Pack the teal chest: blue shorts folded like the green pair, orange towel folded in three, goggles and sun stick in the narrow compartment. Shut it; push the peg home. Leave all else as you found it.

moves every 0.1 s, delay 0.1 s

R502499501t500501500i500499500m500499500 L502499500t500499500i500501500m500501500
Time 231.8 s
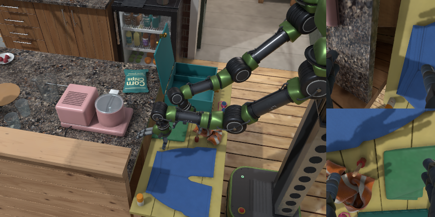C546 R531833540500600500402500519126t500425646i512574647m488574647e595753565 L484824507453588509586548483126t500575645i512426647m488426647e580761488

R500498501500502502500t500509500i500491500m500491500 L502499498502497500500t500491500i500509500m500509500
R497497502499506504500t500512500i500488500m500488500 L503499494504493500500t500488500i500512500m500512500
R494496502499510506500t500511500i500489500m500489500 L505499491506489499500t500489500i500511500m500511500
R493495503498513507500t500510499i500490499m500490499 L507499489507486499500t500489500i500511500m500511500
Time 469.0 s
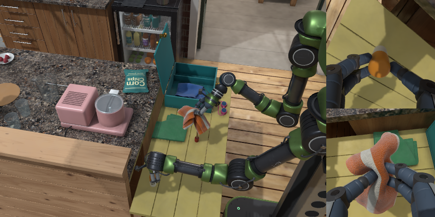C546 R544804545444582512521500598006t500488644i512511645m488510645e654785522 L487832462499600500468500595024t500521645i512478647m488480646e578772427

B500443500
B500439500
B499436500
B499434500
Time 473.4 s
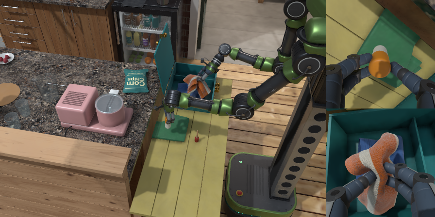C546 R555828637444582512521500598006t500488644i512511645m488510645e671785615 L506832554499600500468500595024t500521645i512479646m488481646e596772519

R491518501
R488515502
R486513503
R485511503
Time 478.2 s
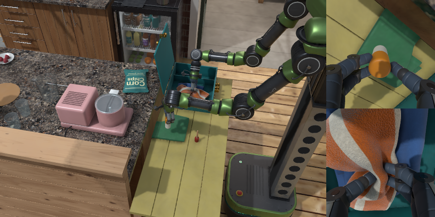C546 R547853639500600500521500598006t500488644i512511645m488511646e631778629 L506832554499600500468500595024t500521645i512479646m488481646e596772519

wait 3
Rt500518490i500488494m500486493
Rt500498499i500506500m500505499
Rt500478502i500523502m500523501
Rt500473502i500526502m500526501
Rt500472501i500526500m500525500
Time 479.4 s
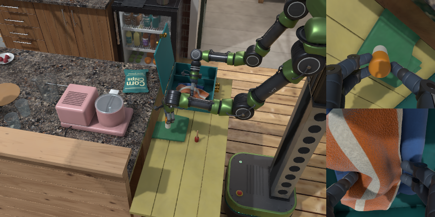C546 R547853639500600500521500598067t500455645i512539647m488539647e631778629 L506832554499600500468500595024t500521645i512479646m488481646e596772519

Rt500518498i500489498m500489498
Rt500524496i500483497m500483497
hold
Rt500509499i500491499m500491499
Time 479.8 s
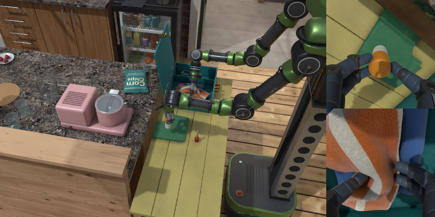C546 R547853639500600500521500598035t500475643i512527645m488526645e631778629 L506832554499600500468500595024t500521645i512479646m488481646e596772519

Rt500501501i500496501m500496501
Rt500498502
Rt500498502i500500501
Rm500500501
Rt500499501i500500501
hold
R500492500
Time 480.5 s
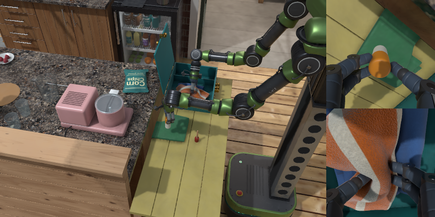C546 R547853639500600500521500598028t500477645i512522646m488521646e631778629 L506832554499600500468500595024t500521645i512479646m488481646e596772519

R500483500
R500474500501500501500t500499500
R500470499501500503500
R498467499502500506500
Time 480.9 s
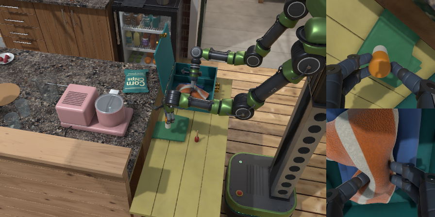C546 R547847640499600500521500598028t500476645i512522646m488521646e632779629 L506832554499600500468500595024t500521645i512479646m488481646e596772519

R497466498502500510500
R496465498503500513500t500494501i500507500m500508501
R496467497503500514500t500485501i500516500m500516501
R494469497503500513500m500516500 Lt500490497i500510498
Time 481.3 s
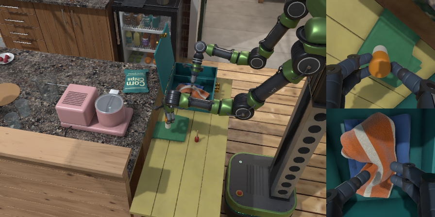C546 R545835639487599503521500598035t500473645i512525647m488525647e637781627 L506832554499600500468500595024t500521645i512479646m488481646e596772519

R493472497502500512500
R495480497501500508500
hold
hold
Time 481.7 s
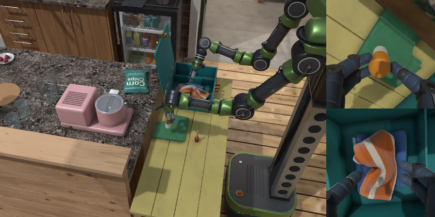C546 R543827638475597505521500598059t500461646i512537646m488538646e642782625 L506832554499600500468500595024t500521645i512479647m488481646e596772519

hold
L502489506500498500500
L503479512500496500500
L505471518500494500500
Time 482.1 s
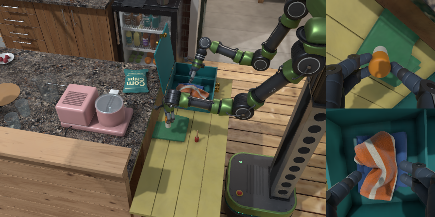C546 R543826638474597505521500598060t500461646i512538646m488538646e642782625 L506830555499600500467500594024t500521645i512479647m488481646e596772519

L506470521500494500500
L507472525500493499500
R501499500 L507476528500492499500
L508481532500492500500
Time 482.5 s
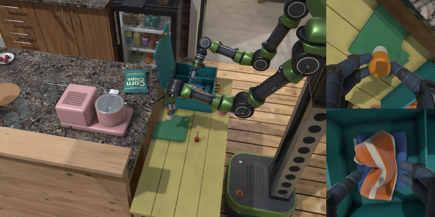C546 R543826638475597505521500598060t500461646i512538646m488538646e642782625 L507821563500600500460500592024t500521645i512479647m488481646e597772522

L508485534500492500500
L510488537500492500500
L510489538501491500500
L511491539501491500500
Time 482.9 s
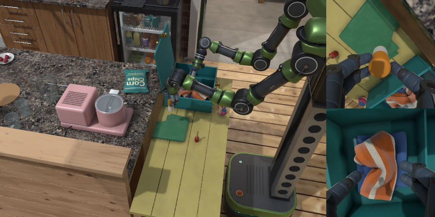C546 R543826638475597505521500598060t500461646i512538646m488538646e642782625 L510816575500600500451501587024t500521645i512479647m488481646e598771527

L511493539500492501500
L511495537500493500500
L511497533500494500500
L508498522501495500500
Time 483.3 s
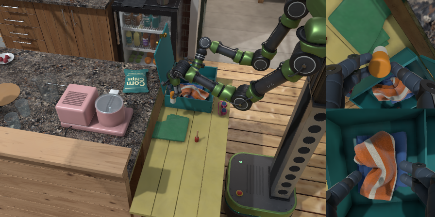C546 R543826638475597505521500598060t500461646i512538646m488538646e642782625 L513814589500600500443500582024t500521645i512479647m488481646e599770533

hold
hold
L501499499
L501499499
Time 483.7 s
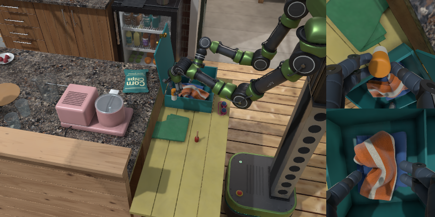C546 R543826638475597505521501598060t500461646i512538646m488538646e642782625 L514813593500600500440500580024t500521645i512479647m488481646e599770535

R501499499500501500500t500496500i500504500m500504500
R499499498500505500500t500495500i500505500m500505500
R497500496499510499500
R496500494498513498500
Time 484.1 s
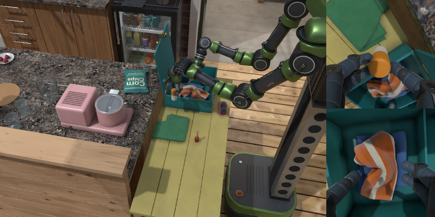C546 R542826638475597506524501597067t500458646i512541646m488542646e642782625 L514813593500600500440500580024t500521645i512479647m488481646e599770535

R496501494497515498500
R495501494496517498500
R495502494496518498500
R495502493496519498500
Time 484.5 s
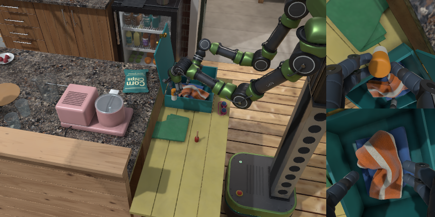C546 R541827636479598506542503591069t500456646i512542646m488543646e642783624 L514813593500600500440500580024t500521645i512479647m488481646e599770535

R495503492496519498500
R495504492496520498500
R494505493496520498500
R494506493496521497500
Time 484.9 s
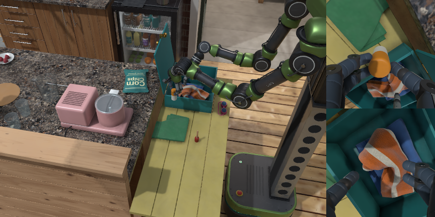C546 R539829634483598506562506578069t500456646i512542646m488543646e643783623 L514813593500600500440500580024t500521645i512479647m488481646e599770535

R494507493496521497500 Li500511496
R494508492496521497500
R495508492496521498500
R495509493496521498500
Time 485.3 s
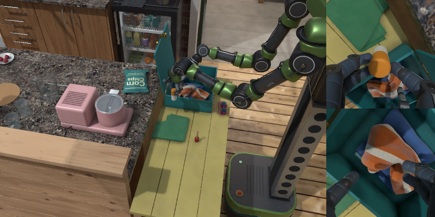C546 R536831632489599505580506560069t500456646i512542646m488543646e642782622 L514813593500600500440500580024t500521645i512479647m488481646e599770535

R495509493496521498500
R495510492497521497500
R495512492497521496500
R495516492497520495500
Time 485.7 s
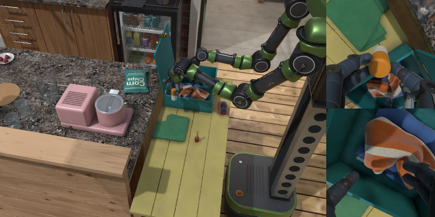C546 R534835629493600502593506537069t500456646i512542646m488543646e641782621 L514813593500600500440500580024t500521645i512479647m488481646e599770535

R495518493498519495500 Lt500489496
R497520495499514496500 Li500511496m500508497
R499520497500508498500 Lt500488496
R500519499500504499500 Li500512496
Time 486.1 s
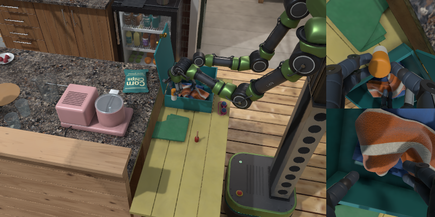C546 R533842627499600501599501517069t500456646i512542646m488543646e637781620 L514814593500600500440500580024t500521645i512479647m488481646e599770535

R501518500
R501518500
R502516500
R501511499
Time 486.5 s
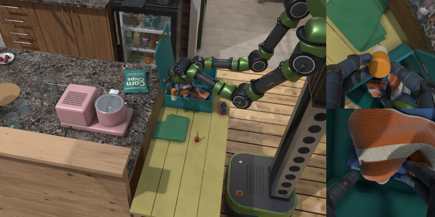C546 R533848627500600501599500515069t500456646i512542646m488543646e636781620 L514813593500600500440500580024t500521645i512479647m488481646e599770535

hold
hold
hold
R501499500t500504500i500496500m500496500
Ri500495500m500495500
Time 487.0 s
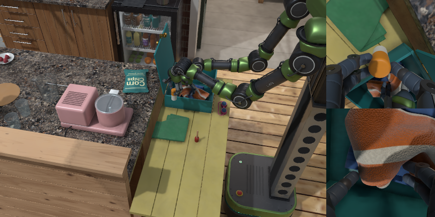C546 R533851627500600501599500515069t500456646i512542646m488543646e635781620 L514813593500600500440500580024t500521645i512479647m488481646e599770535

Rt500505499i500495500m500495500
Rt500505499i500495500m500495500
Rt500505500i500495500m500495500
Rt500505500i500495500m500495500
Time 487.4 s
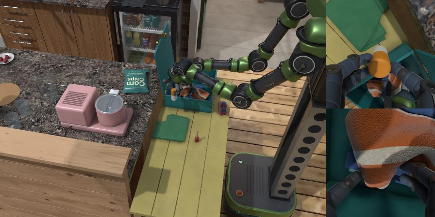C546 R533851627500600501599500515058t500462645i512537646m488537646e635781620 L514813593500600500440500580024t500521645i512479647m488481646e599770535

Rt500505500i500495500m500495500
Rt500505500i500495500m500495500
Rt500505500i500495500m500495500
Rt500505500i500495500m500495500
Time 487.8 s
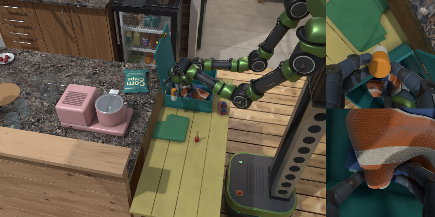C546 R533851627500600501599500515047t500468645i512531647m488532646e635781620 L514813593500600500440500580024t500521645i512479647m488481646e599770535

Rt500504500i500495500m500495500
Rt500504500i500495500m500495500
Rt500504500i500495500m500495500
Rt500504500i500495500m500495500
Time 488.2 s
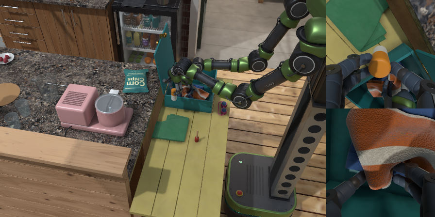C546 R533851627500600501599500515036t500473645i512526647m488526646e635781620 L514813593500600500440500580024t500521645i512479647m488481646e599770535

Rt500504500i500495500m500496500
Rt500504500i500495500m500495500
Rt500504500i500495500m500496500
Rt500504500i500495500m500496500
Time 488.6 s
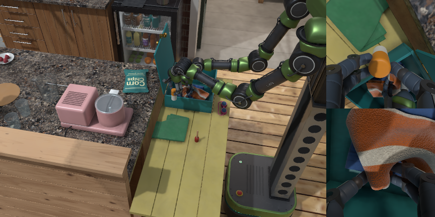C546 R533851627500600501599500515026t500477645i512521647m488521646e635781620 L514813593500600500440500580024t500521645i512479647m488481646e599770535

Rt500504500i500495500m500495500
Rt500504500i500495500
Rt500505500i500494500m500495500
Rt500505500i500494500m500495500
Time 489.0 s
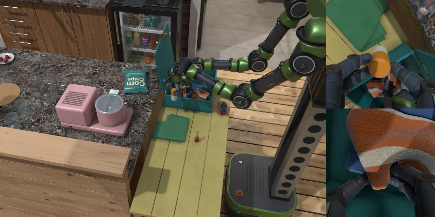C546 R533851627500600501599500515018t500481645i512517647m488517647e636781620 L514813593500600500440500580024t500521645i512479647m488481646e599770535

Rt500505500i500494499m500495500
Rt500506500i500493499m500494500
Rt500506500i500492499m500494500
Rt500502499m500493499
Ri500497499m500492499
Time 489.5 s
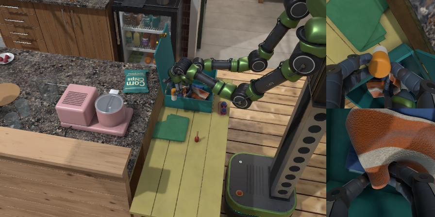C546 R533851627500600501599500515012t500484647i512513648m488513648e636781620 L514813593500600500440500580024t500521645i512479647m488481646e599770535

Ri500497498m500492498
Rm500492499
Rm500492499
Rt500503499m500492499
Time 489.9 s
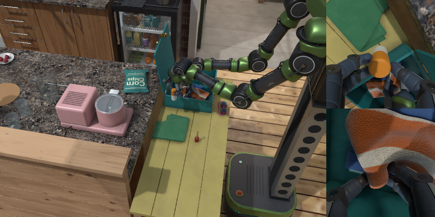C546 R533851627500600501599500515012t500482647i512513648m488509648e636781620 L514813593500600500440500580024t500521645i512479647m488481646e599770535

Rt500508497i500494498m500493497
Rt500519492i500485494m500485492
Rt500529485i500478489m500478487
Rt500531483i500477488m500476486
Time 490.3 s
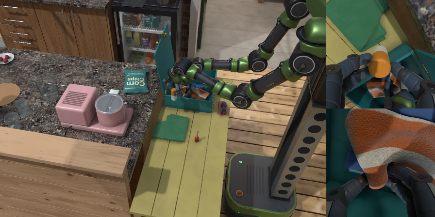C546 R533851627500600501599500515008t500483646i512510647m488506648e635781620 L514813593500600500440500580024t500521645i512479647m488481646e599770535

Rt500529484
hold
Ri500479490
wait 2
R500495499500500502500
R500491499500500504500
R500487498501500505500
R500485498501500506500
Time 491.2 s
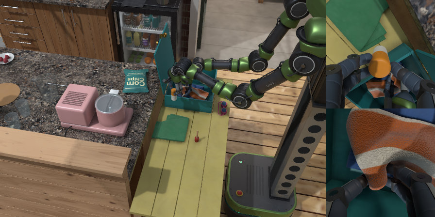C546 R532850627498600501599502515006t500484645i512509646m488506647e636781620 L514813593500600500440500580024t500521645i512479647m488481646e599770535

R499484498501499506500
R499485499501499506500
R499485499501500506500
R499487499501500506500
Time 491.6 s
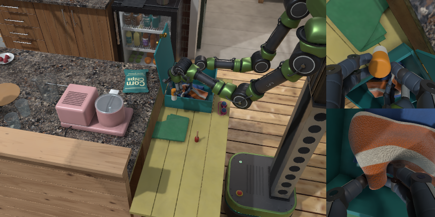C546 R532845627491600502598508516006t500484645i512509646m488505647e640782620 L515813593500600500440500580024t500521645i512479647m488481646e599770535

R500491499
hold
hold
hold
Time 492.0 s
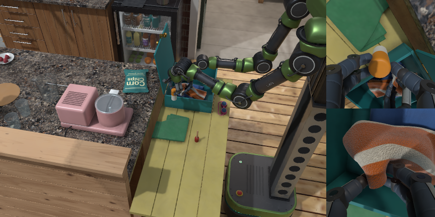C546 R531841627486599502598513516006t500484645i512509646m488505647e642783619 L514813593500600500440500580024t500521645i512479647m488481646e599770535

hold
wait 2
R500499499501500503500
R499499498501500506500
R498501497502500509500
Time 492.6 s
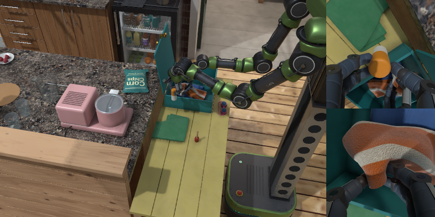C546 R531841627486599503598514516006t500484645i512509646m488505647e643783619 L514813593500600500440500580024t500521645i512479647m488481646e599770535

R498501497502500510500
R499503498502500511500m500478488
R499503498503500511500
R500504498503500512500
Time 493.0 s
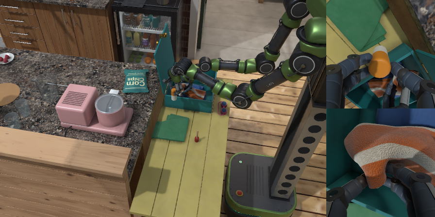C546 R530842626475597505596524516006t500484645i512508646m488505647e647784619 L514813593500600500440500580024t500521645i512479647m488481646e599770535

R501505498503500512500
R502506499502500510500
R503508499502500508500
R503509499501500506500
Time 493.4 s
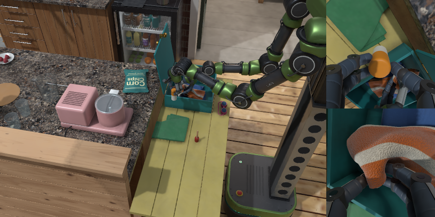C546 R530844626463592508592536517006t500484645i512508646m488505646e652785618 L514813593500600500440500580024t500521645i512479647m488481646e599770535

R505511500501500505500
R507510499
R508508500
R508506499
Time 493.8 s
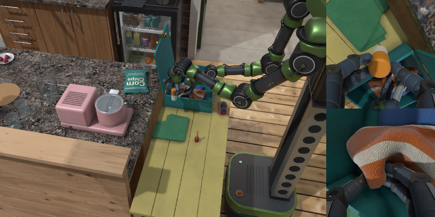C546 R531848626457590509590541517006t500484645i512508646m488505646e655785618 L514813593500600500440500580024t500521645i512479647m488481646e599770535

R510506499
R511505498
R511503499
R511502499
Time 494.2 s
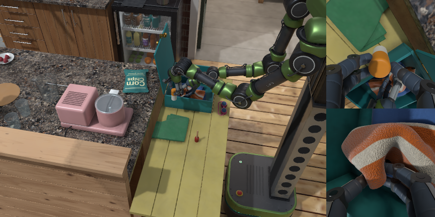C546 R534850626457590509590541517006t500484645i512508646m488505646e657785618 L514813593500600500440500580024t500521645i512479647m488481646e599770535

R510501499
R508501499
hold
hold
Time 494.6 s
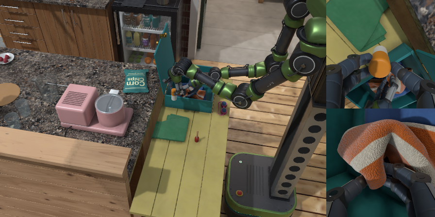C546 R537851625457590509589541517006t500484645i512508646m488505646e660785617 L514813593500600500440500580024t500521645i512479647m488481646e599770535

hold
R500498499t500529485i500481491
R499498499t500518491i500492495m500490494
R498497499t500497499i500512501m500513500
R498497499t500481500i500524501m500524500
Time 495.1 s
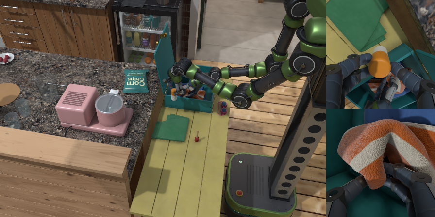C546 R537850625457590509589541517007t500483645i512509645m488506646e660785617 L514813593500600500440500580024t500521645i512479647m488481646e599770535

R498497499t500478501i500527501m500525501
R498497499t500479500i500523500m500525500
R498497500t500492500i500512500m500514500
R498497500t500499500i500506500m500506500
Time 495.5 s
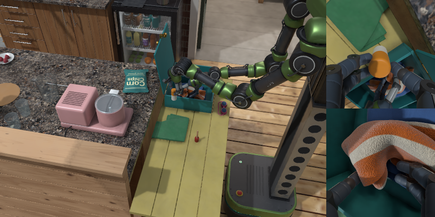C546 R536850625457590509589541517055t500462645i512535647m488533647e659785617 L514813593500600500440500580024t500521645i512479647m488481646e599770535

R498497500
R498498499i500501500
R498498499i500498500
R498498499
